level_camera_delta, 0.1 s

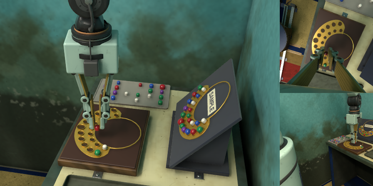R -96 555 705, 1 100 1, 100 -1 3, 13. Camera 639, 2 55 83, 100 -3 0

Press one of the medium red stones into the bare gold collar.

R490506459498493501487
